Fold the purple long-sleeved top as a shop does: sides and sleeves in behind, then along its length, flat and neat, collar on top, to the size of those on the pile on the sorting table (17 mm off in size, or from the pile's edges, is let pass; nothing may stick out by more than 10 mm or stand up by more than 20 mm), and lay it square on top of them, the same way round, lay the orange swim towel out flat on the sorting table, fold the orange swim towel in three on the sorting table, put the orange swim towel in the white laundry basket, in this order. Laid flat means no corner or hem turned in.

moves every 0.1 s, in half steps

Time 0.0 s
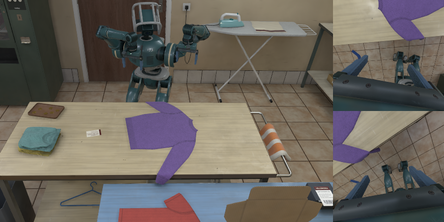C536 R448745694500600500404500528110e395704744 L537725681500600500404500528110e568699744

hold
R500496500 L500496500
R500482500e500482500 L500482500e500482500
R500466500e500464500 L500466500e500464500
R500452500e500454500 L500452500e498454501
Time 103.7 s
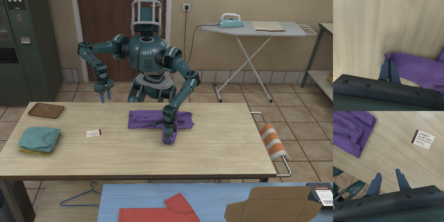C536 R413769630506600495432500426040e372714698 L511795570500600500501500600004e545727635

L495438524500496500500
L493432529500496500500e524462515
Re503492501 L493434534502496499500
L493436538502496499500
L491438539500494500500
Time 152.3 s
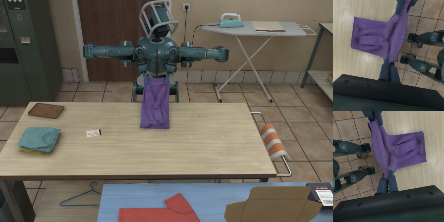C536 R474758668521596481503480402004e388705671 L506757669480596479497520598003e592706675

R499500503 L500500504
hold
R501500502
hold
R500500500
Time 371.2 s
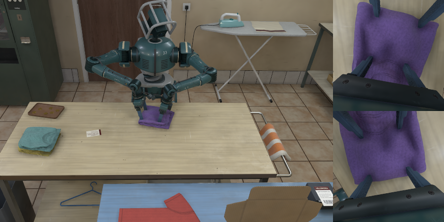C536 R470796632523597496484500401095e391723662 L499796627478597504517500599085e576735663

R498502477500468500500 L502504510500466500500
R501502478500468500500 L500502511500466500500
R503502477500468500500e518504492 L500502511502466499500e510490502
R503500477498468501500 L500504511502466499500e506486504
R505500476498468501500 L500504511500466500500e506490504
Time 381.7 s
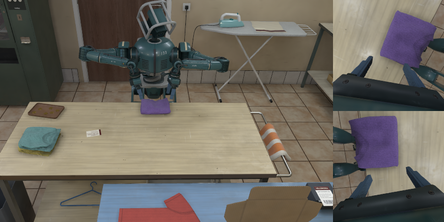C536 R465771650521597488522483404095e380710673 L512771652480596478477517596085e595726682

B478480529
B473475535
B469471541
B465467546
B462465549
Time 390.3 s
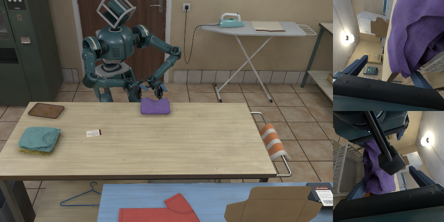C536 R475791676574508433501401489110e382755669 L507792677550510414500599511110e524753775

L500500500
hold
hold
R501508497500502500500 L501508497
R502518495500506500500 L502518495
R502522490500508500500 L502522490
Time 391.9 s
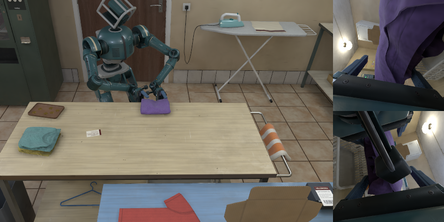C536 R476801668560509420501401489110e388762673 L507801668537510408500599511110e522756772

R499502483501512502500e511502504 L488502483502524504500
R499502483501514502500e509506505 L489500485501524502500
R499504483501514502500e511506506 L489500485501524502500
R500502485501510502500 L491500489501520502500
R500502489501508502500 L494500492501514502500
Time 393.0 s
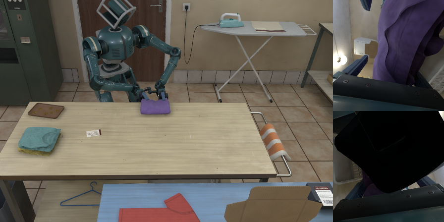C536 R476801663549511413501401488110e392763674 L504801664515512402500599512110e524754775

R500482500 L499484503
R501484506502496499500 L501484508502496499500
R501492513505494498500 L504492514504492500500
R504494518507490497500 L504494514506488499500
R504494518508488499500 L505496515508486499500
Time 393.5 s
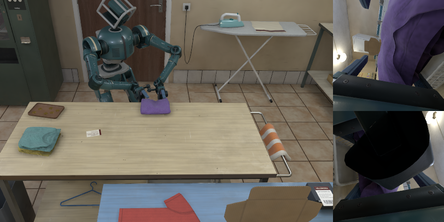C536 R476798666553514417500401484110e390761673 L504798667521515403499599516110e525751775

R505494515511488500500 L505496515512484497500
R505494515514488498500 L506496513514482496500e494474483
R504494514516486497500 L505494511516482497500
R505494511518484496500 L507492510518482496500
R504490509516486497500 L507492510518482496500
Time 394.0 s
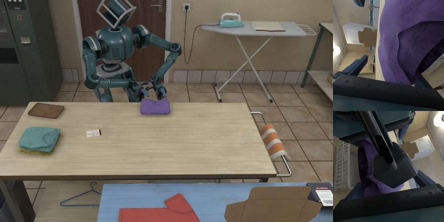C536 R477796669564523426501404471110e385758671 L506797670536527411499596529110e524744772

R505488511514486496500 L507492510515482495500
R503484512507488497500 L505484511508482494500
R504480514498488496500 L503480512499486494500
R502474514489490496500e498486496 L503474512489488496500
R502472514483494497500 L504472514483490497500
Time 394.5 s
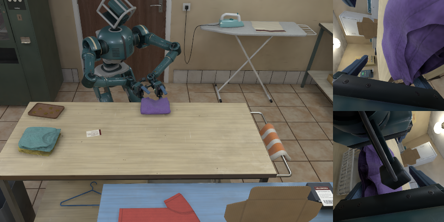C536 R478791672571521433501404471110e381755669 L507792673549526417499596529110e522742769

R501472513479496498500 L501472513479494498500
R500476511479498498500 L500476511478498499500e507504510
R501486506487500499500 L499484507485500500500
R499494503
hold
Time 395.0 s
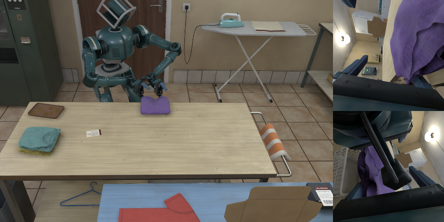C536 R478787674572513432501402482110e383754669 L507787675550516415499598517110e523743771

hold
hold
R501506502497500499460 L500506500499500498460
R501512502497500499460 L501512502497500499460
R502514504498500501460 L500514504497500499460
R500512504498500501460 L500512504497500499460
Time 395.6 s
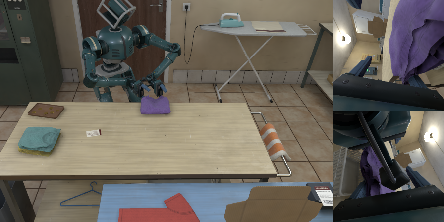C536 R478789675572512432501401483090e383755669 L507789675550514415500599516086e523745771

R500512504497500499460 L502512504498500501460
R499514503497500499460 L501514502498500501460
R499514503498500501460 L499512503497500499460
R499512503498500501460 L499512503497500499460
R501512502497500499460 L499512503498500501460
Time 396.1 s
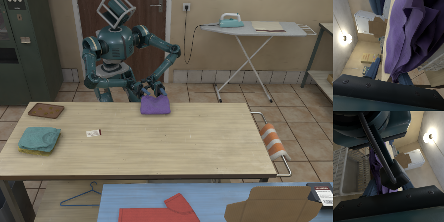C536 R478792676572511432501401485050e384758670 L507792676551512415500599514045e523747771

R501514502497500499460 L499514503498500501460
R499514503498500501464 L499514503
R499512503498500501500e508502503 L501512502497500499500
R501512502497500499500 L501510502
R501512502497500499500 L501512502497500499500
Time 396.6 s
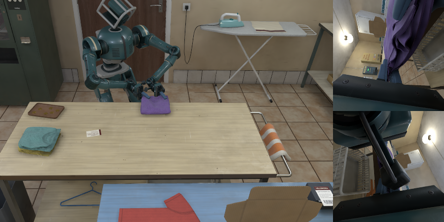C536 R478795676572509431500401488007e385759671 L507796677551511414500599512008e522750771

R501512502498500501500 L499512503
R501512502498500501500 L499512503498500501500
L501508502498500501500
hold
L500502500
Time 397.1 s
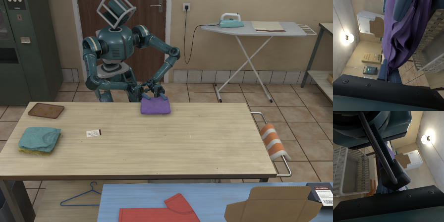C536 R478798677572508431500401489007e386761672 L507798677551509414500599510008e522752771

hold
hold
R499492498503500501500 L500492500503500501500
R499482498504500500500 L499482498507500501500
R500468496509500500500 L500468496511500500500e505464498
R499460494513500501500 L500460491513500501500e508452499
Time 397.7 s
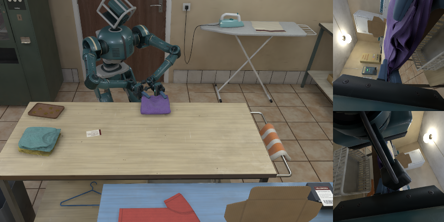C536 R478794676572510432501401486007e385759671 L507795677551513415499599515008e523749771

R500456491516500502500 L500458491515500500500e505452498
R500458489516500502500 L500458489516500502500
R501456488516500502500 L501456488516500502500
R501458487516500502500e484462490 L501458487516500502500
R500458485515500500500 L502460484515500500500
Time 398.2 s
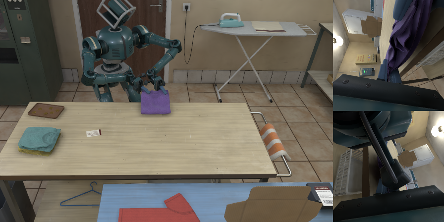C536 R478782673572522434501404471007e380750668 L507782673550526418498595530008e523737771

R501460482513500501500 L501460482513500501500
R501462478514500502500 L502462479513500501500
R501462478514498502500 L500462476516500502500
R501462478515498500500 L500462476516500502500e485456487
R500462476515500500500 L500462476513500501500
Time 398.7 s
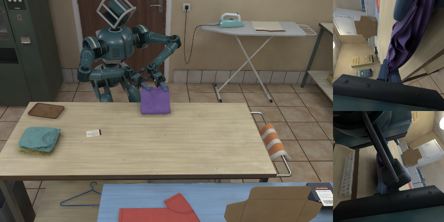C536 R478773667572529437502409460007e375742666 L507773668550536421498591541008e521727768

R502462475513500501500 L501462478513500501500
R502462475512500501500 L501464478513500501500
R500462476512500501500e487466499 L501462478512500501500e490482493
R500462476510500502500 L501462478509500500500e484472490
R501460478509500500500 L501462478509500500500e479464488
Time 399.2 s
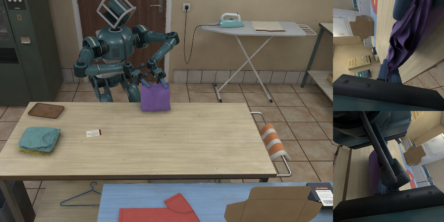C536 R479761660572537441503414450007e370734666 L508762661550545426498586550008e517720765

R501462478509500500500 L501460478509500500500e479468488
R500460480509500500500 L502460479509500500500
R501458482509500500500 L501458482509500500500
R500456485 L500456485507500501500
R501456487504500500500 L499456487
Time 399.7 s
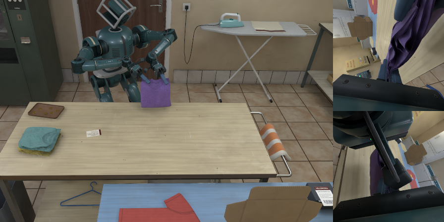C536 R479752656572541443503417444007e368729666 L508753657549550429497583556008e512713763

R502456490 L500456491502500499500
R501456493 L501456493502500499500
R499464494 L499464494
R498472496502500499500 L500474496
R499486498 L501486497
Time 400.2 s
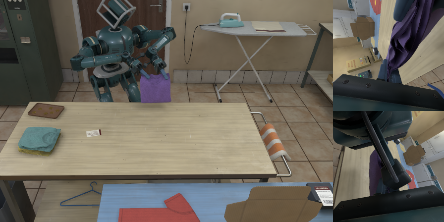C536 R479742654572541444503418443007e367724667 L508743655550551429497582557008e510709762

hold
hold
hold
L498500501503500501500
hold
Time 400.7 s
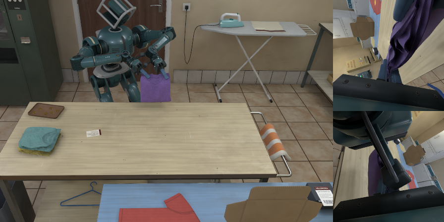C536 R479741654572541444503418443007e367724667 L508742655549551430497582557008e510709762

R500500500501500502500
L503500501
hold
hold
hold
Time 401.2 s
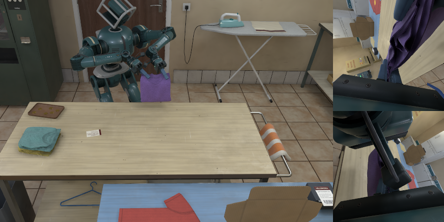C536 R479741654571542444503418443007e367724667 L508742655549551430497582557008e510709762

hold
hold
hold
hold
hold
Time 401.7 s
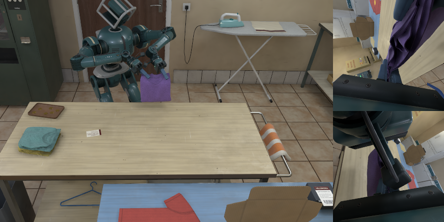C536 R479741654571542444503418443007e367724667 L508742655549551430497582558008e510709762

hold
hold
hold
hold
hold
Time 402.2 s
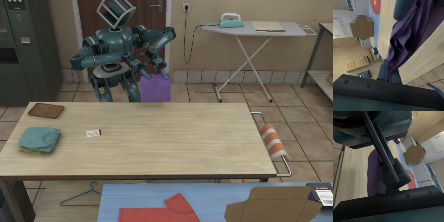C536 R479741654571542444503418443007e367724667 L508742655549551430497582557008e510709762

hold
hold
hold
hold
hold
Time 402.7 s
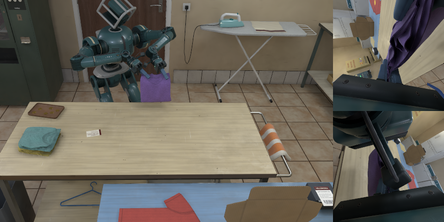C536 R479741654571542444503418443007e367724667 L508742655549551430497582557008e510709762

hold
hold
hold
hold
hold
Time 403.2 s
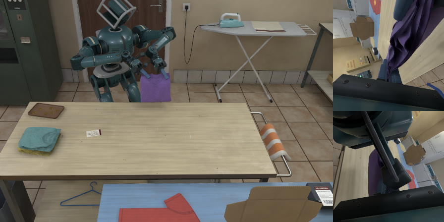C536 R479741654571542444503418443007e367724667 L508742655549551430497582557008e510709762

hold
hold
hold
hold
hold
hold
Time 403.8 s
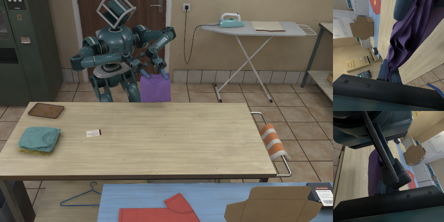C536 R479741654571542444503418443007e367724667 L508742655549551430497582557008e510709762

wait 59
B501500498
B503497492
B505493483
B508489472
B511485462
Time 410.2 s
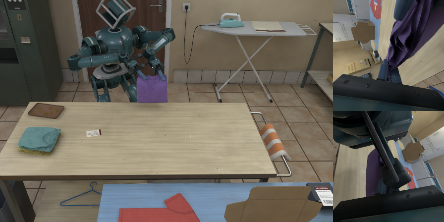C536 R472741647569542441501418443007e361724665 L501742647546551428499582558008e508709755

B514481453
B517478444
L497500499 B519475436
B520472430
B521469425
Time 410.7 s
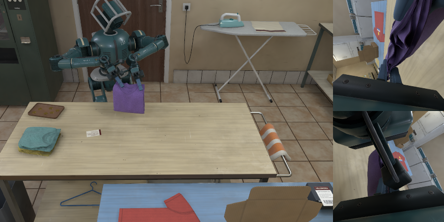C536 R441741625557542429490418443007e332724663 L470742620532551420510582557008e494709720

R498500501 B522468421
B522467419
B523467417
B523466417
B523467418
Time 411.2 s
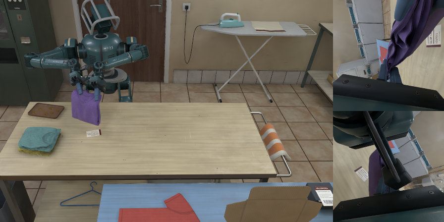C536 R385741603534542416474418449007e290724671 L410742589508552415526582552008e462709677

B522468422
R501498502 B521470426
B519472431
B518475437
B516478445
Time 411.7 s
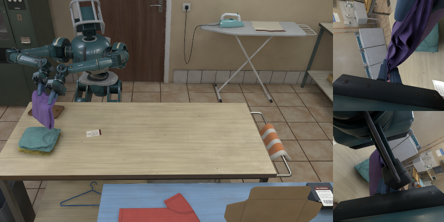C536 R323741598508542410460418458007e257724688 L344742577482552416540582542008e424709649

B513482454
B510486463
B508490473
B505494484
hold
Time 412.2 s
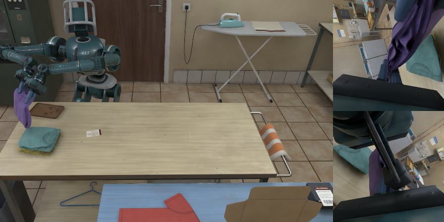C536 R298741601497542409455418463007e243724699 L316742578472552419545582537008e404709639

hold
B500500500
hold
hold
hold
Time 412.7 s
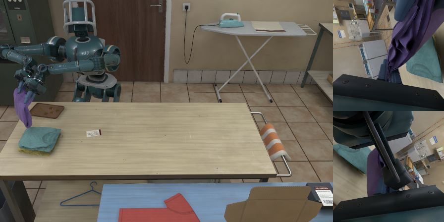C536 R298741601496542409455418464007e243724699 L315742578472552419545582536008e404709639

hold
hold
hold
hold
hold
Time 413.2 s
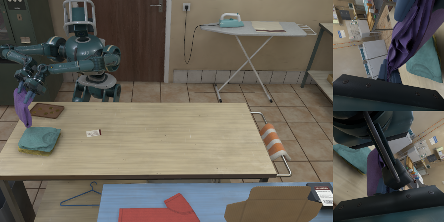C536 R298741601496542409455418464007e243724699 L315742578472552419545582536008e404709639

hold
hold
hold
hold
hold
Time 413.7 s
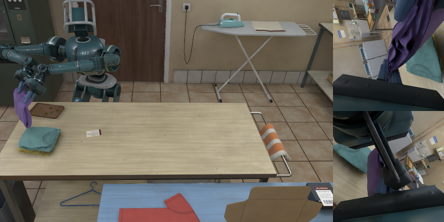C536 R298741601496542409455418464007e243724699 L315742578472552419545582536008e404709639

hold
hold
hold
hold
hold
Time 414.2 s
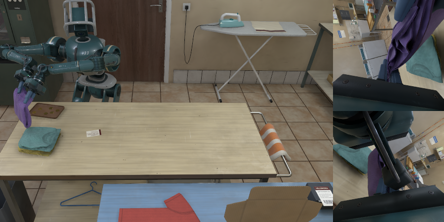C536 R298741601496542409455418464007e243724699 L315742578472552419545582536008e404709639

hold
hold
hold
hold
hold
R501500493498504501500 L499500492498504501500
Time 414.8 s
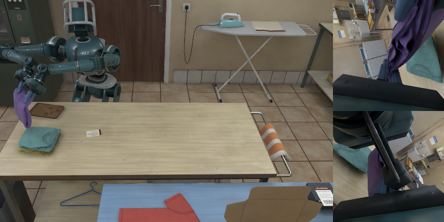C536 R298741601496542409455418464007e243724699 L315742578472552419545582536008e404709639

R504498485497508503500 L498498481497506503500
R509500476496512506500 L499500468496510506500
R511500471494516507500 L497498460494514507500
R512500468494518507500 L496498458494516507500
R512498468495516509500 L497498460495516509500
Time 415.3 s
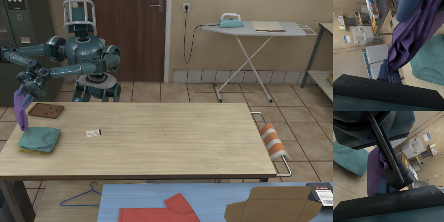C536 R299741596486539409456415470007e250723691 L315742571463548420544585530008e407713638

R511498471495516509500 L496498462493516510500
R511500471494518507500 L498500461493516510500
R511500471494518507500 L497500464493516510500
R512500473493518510500 L497500464495516509500
R513500475493516510500 L496498467495514509500
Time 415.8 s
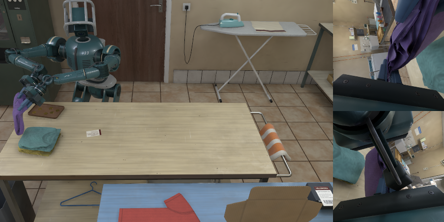C536 R303741587467533411460410482006e261723681 L314742560447540425540590520008e409718636

R513502476495516509500 L497500469493514510500
R513502476497518508500 L496502471495516509500
R513500476495518509500 L497502473495516509500e497508499
R514500478496516511500 L496502476497516508500
R513502481498516510500 L496500477496514511500
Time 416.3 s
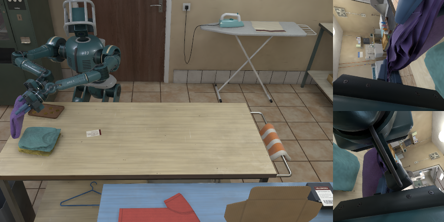C536 R306741581452526416465407491006e274723674 L313743553434533432535593511008e409722635

R515502480498516510500 L496502477496514511500
R515504480498516510500 L496502477496514511500
R515506480496516511500 L494500476496516511500
R513508481496518511500 L496504477496516511500
R513514481498516510500 L499514478496514511500
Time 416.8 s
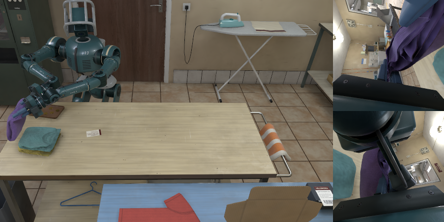C536 R310743575437520424473404497006e290726668 L312743547423525440526596506008e405734634

R514520483500514509500 L499520478495512509500
R511522486500512509500 L497522484495510509500
R507520490499508507500 L498520490
R502512495 L500512496
L500502500498500501500
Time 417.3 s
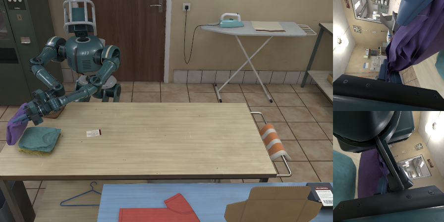C536 R312748572430515430479402499006e301730666 L312748543418519445521598502008e398743636

hold
hold
L500500500
hold
R501498502
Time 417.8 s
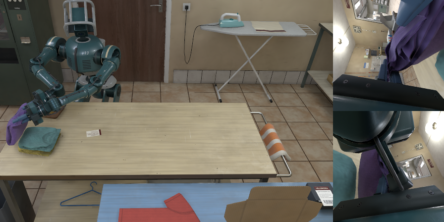C536 R312748572430515430479402499006e301730666 L312748543418519445521598502008e398743636

hold
hold
hold
hold
hold
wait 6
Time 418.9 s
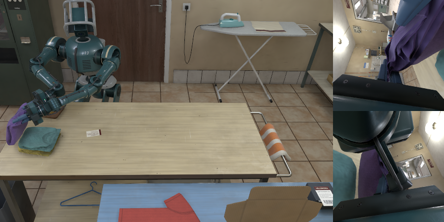C536 R312747572430515430479402499006e301730666 L312748543418519445521598502008e398743636

R502504505e500494500 L502504504
R502512510498498501500 L505510506
R503522507 L506522508500498500500
R502530505499498498500 L505532506499498498500
R505534502500498496500 L503536503500498496500
